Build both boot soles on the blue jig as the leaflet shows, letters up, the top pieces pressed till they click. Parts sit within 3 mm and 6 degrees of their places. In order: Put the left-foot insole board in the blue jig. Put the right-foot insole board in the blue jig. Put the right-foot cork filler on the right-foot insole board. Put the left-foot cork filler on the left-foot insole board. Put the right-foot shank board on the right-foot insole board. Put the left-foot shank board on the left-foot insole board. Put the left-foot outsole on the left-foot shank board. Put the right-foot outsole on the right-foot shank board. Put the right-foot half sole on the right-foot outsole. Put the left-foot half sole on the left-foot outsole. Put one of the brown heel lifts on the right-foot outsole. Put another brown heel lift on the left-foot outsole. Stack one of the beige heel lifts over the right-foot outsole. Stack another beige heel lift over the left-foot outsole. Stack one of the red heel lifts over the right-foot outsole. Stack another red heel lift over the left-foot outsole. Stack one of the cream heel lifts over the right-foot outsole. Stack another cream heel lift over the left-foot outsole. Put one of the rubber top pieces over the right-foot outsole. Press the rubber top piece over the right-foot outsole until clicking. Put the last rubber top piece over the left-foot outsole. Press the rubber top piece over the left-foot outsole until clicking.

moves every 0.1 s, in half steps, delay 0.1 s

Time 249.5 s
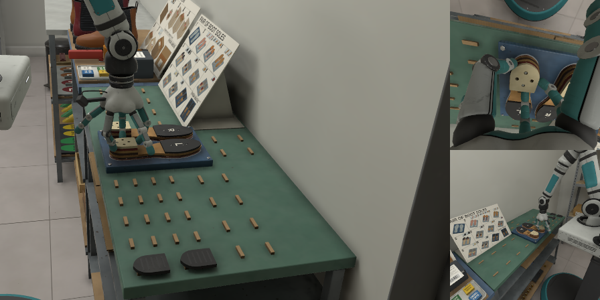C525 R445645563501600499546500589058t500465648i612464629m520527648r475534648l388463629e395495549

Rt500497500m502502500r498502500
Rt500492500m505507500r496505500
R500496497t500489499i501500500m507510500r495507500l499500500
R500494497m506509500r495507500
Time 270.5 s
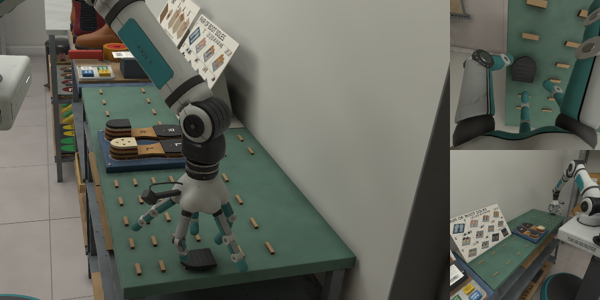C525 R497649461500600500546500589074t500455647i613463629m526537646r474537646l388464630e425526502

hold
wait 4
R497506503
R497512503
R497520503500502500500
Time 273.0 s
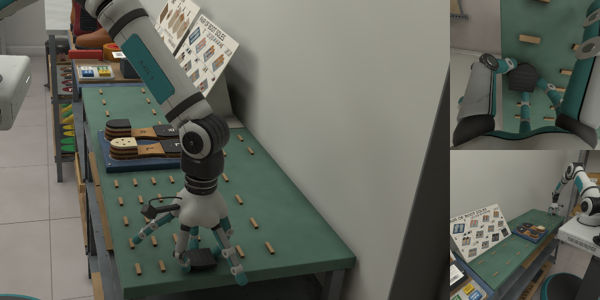C525 R497657462500600500547500588055t500464647i612464630m518524647r476533647l384462626e428530501

Rt500511496m494492497r506488496
hold
hold
R497486500
R497470503
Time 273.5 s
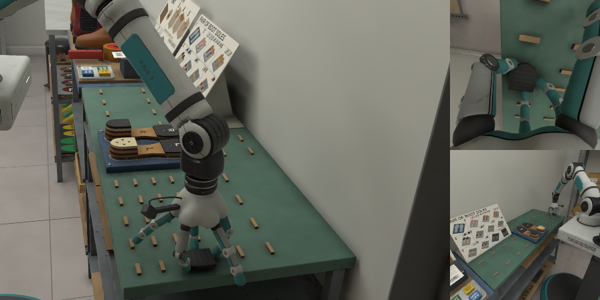C525 R497657462500600500547500588053t500464647i612464630m517523647r476531647l388463629e428530501

R493452510
R487440521
R476434541
R464438565
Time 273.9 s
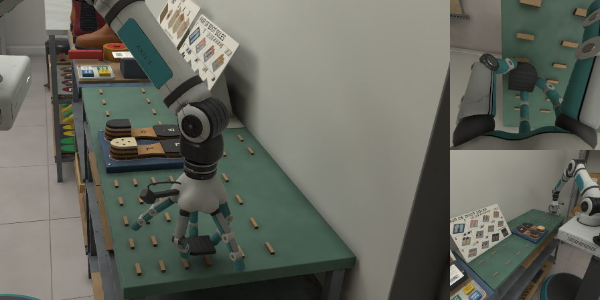C525 R496648464500600500547500588053t500464647i612464630m517523647r476531647l388463629e424524504

R456454585
R450472597
R447486600
R446492598
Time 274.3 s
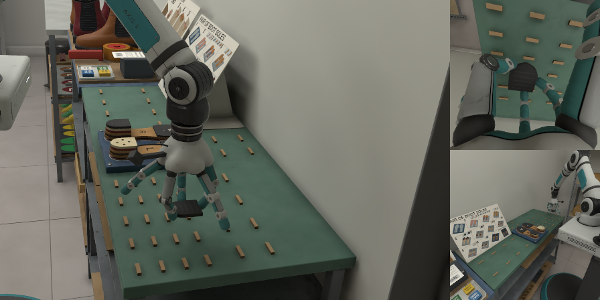C525 R489639478500600500547500588053t500464647i612464630m517523647r476531647l388463629e416511514

R446498598
R447498600
R447498600
R446498598
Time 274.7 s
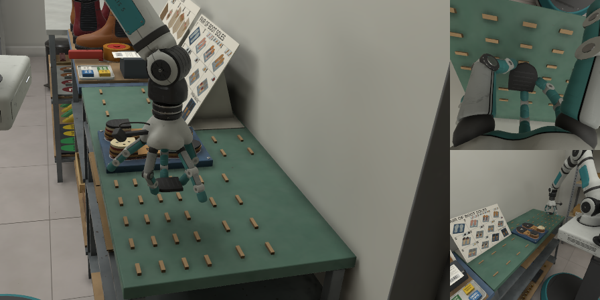C525 R476638502500600499547500588053t500464647i612464630m517523647r476531647l388463629e408502524

R446498598
R449498598
R449498598
R447498597
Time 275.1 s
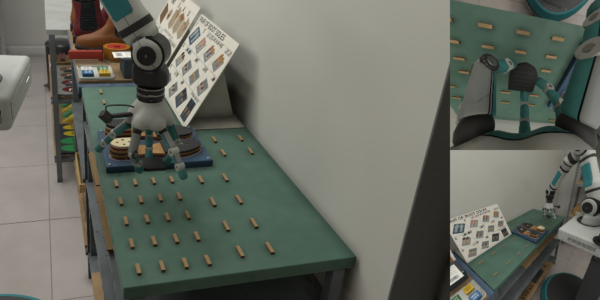C525 R465637523500600499547501588053t500464647i612464630m517523647r476531647l388463629e400497533

R446498598
R446500598
R449500592
R454498587
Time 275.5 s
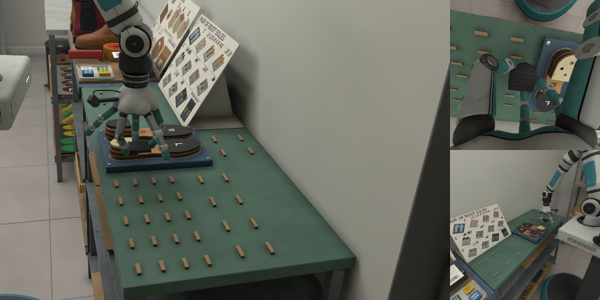C525 R455638545500600499547501588053t500464647i612464630m517523647r476531647l388463629e393494541

R461500574
R468504558
R478510537
R489512520
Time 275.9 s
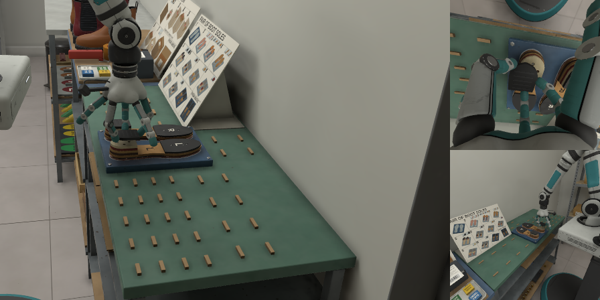C525 R446638561500600499547501588053t500464647i612464630m517523647r476531647l388463629e389493546

R496508507
hold
hold
hold
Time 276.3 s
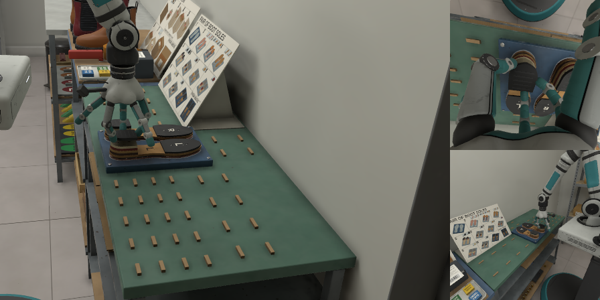C525 R445640564500600500547500588053t500464647i612464630m517523647r476531647l388463629e390493547

hold
Rt500502499m500500499r502500499
Rt500503498m500499498r503500498
R500500494t500505498m500499497r505500497
Rt500507497m498497497r506498497
Rt500508497m496496497r506496497
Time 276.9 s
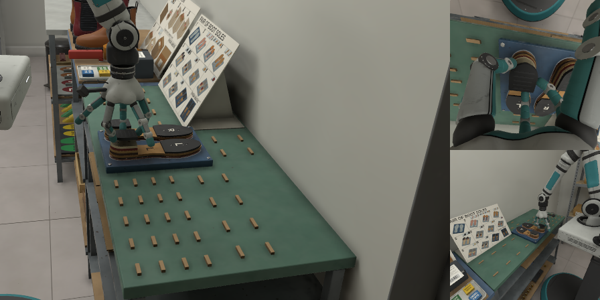C525 R445640564500600500547500588056t500464647i612464630m518524647r477533646l388463629e390493547

Rt500509497m494495497r505493498
hold
hold
hold
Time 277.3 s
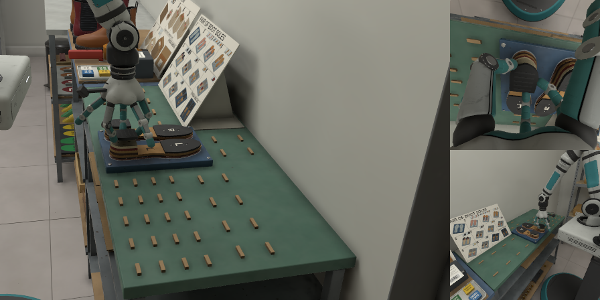C525 R445640564500600500547500588055t500465646i612464630m519525646r478534646l388463629e390493547

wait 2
R499500499
R499504496
R499508496497502500500
R499508496
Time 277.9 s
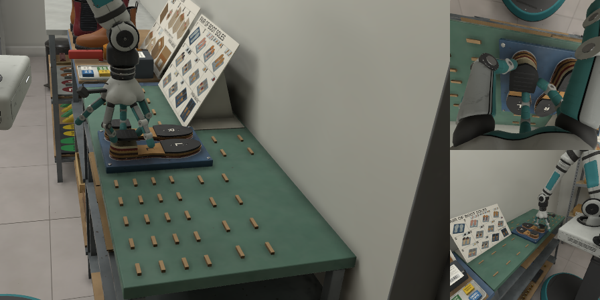C525 R445641564500600500547500588055t500465646i612464630m518525646r477534646l388463629e391493547

R499508499
R499506499500502500500
R499506499
R500506497
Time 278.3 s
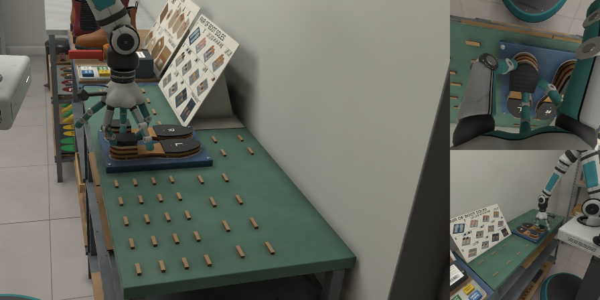C525 R445643564499600498548502588055t500465646i612464630m518525646r477534646l388463629e393494548

hold
Rt500500501m498497501r500496501
Rt500501501m497496502r499494502
Rm496494502r500492502
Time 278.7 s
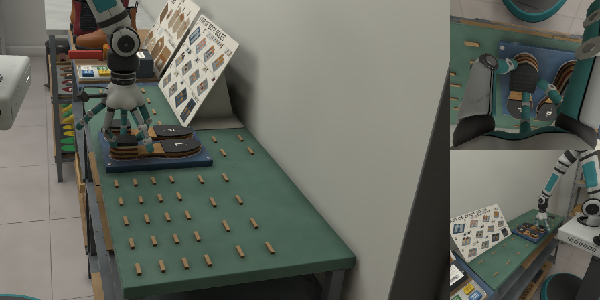C525 R445644563499600498548502587055t500465646i612464630m518525646r477534646l388463629e394495548

Rt500504500m495493501r502491501
Rt500505499m495494499r503493499
R497502497t500502500m498498499r502498499
Rt500500499m501501499r500502499
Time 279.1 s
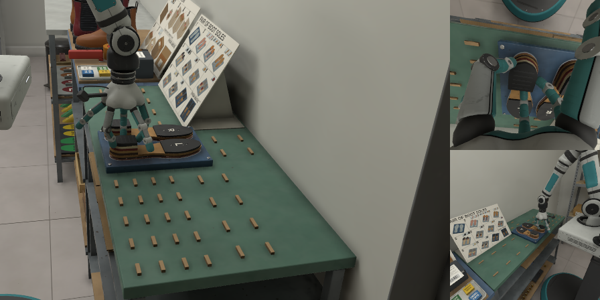C525 R445643564500600499548501587054t500463648i612464630m517523649r475530649l388463629e394494548

Rm501502499
Rt500499499m501502499r500502499
Rt500499500m501502499r500502499
Rt500497500m502503499r499503499
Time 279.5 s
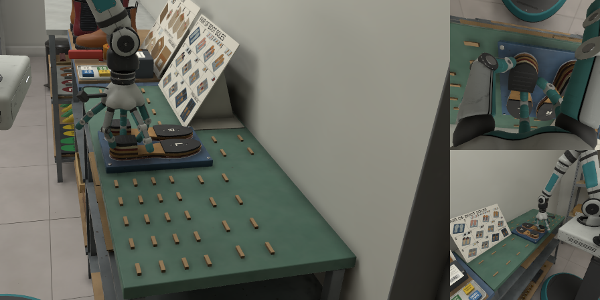C525 R445644564500600499548502587057t500462648i612464630m518524649r474532648l388463629e394495548

Rt500495500m504506500r497505500
R499496499t500493499m507510499r496506499l499500500
R499494499t500494499i501500500m507510499l500500501
R500490497t500497499r499502499l500500501
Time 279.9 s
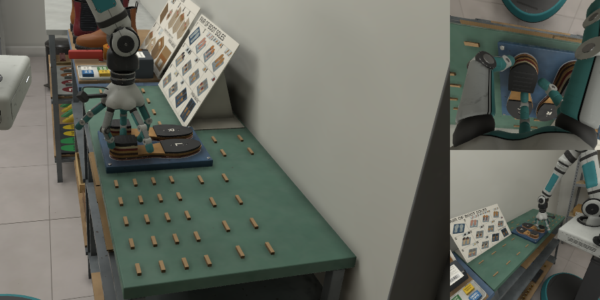C525 R445644564499600498548502587068t500457647i612464630m522530648r472537647l388463629e394494548

R500486497r501500500l500500501
R499480499t500501500r502498500
R499480499r502498500
R497484497r502498500l499500499
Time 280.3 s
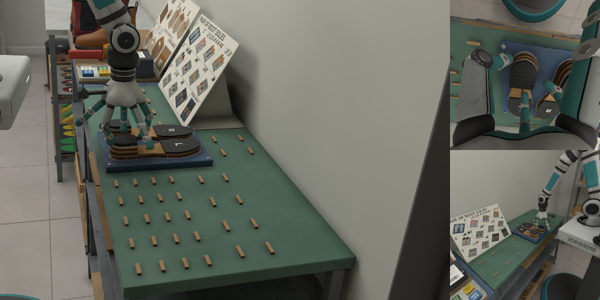C525 R445641564500600498549502587077t500454646i613464629m527537647r471539647l388463630e391494548

hold
R500496497
hold
hold
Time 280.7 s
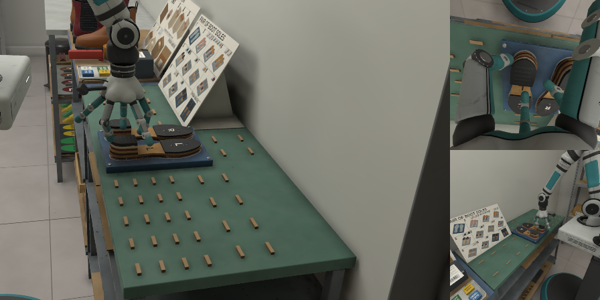C525 R445639563499600498549502587075t500455647i613464629m527537647r473537647l389464631e389493547

Rt500506500i500500499m496494500r504495500l495499495
Rt500524500m493490502r507490502
Rt500524500i499500500r507490502
Rm492489501r508489501
Rm490487498r510487498
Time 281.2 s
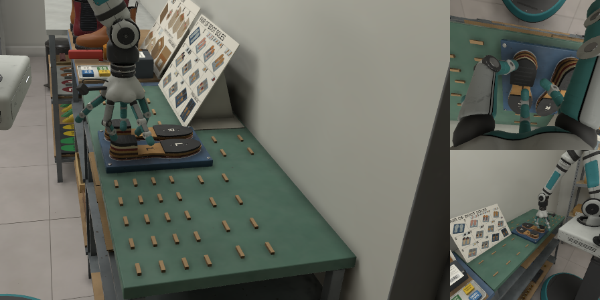C525 R445639563499600498549502587052t500473647i612464629m522530648r478530648l386464629e389493547

Rm492489498
hold
hold
hold
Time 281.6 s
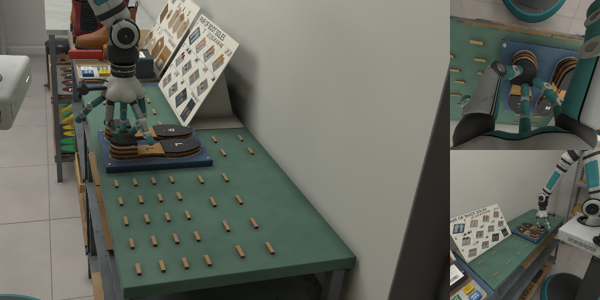C525 R445639563499600498548502587028t500480647i612464629m513519647r487519647l386463628e389493547

R501504496501500499500
R503508494504500499500
R501510496
R500508497
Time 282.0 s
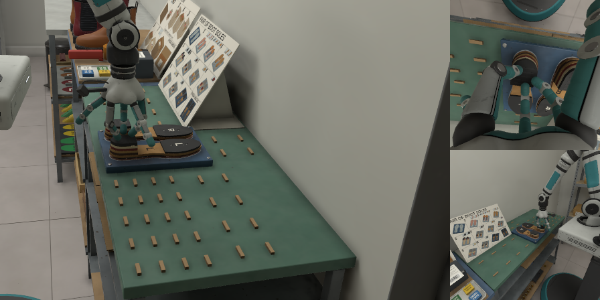C525 R445640563500600500548500587025t500480647i612464629m512517647r488517646l386463628e390493547

R499508499
R499512499
R497516497r500499500
R497520497r500499501
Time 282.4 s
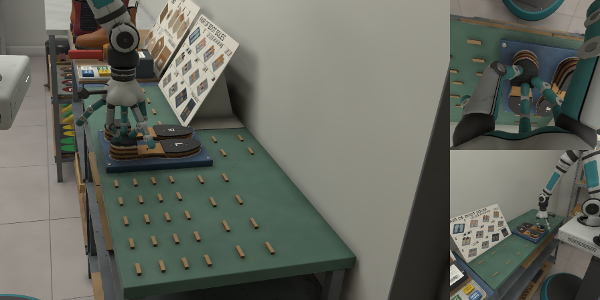C525 R445641563500600500549500587025t500480646i612464629m512517646r488517646l386463628e392493547

R497522497t500500501m500499501
R497524497t500500502r500499502
Rm500499502
R497526497
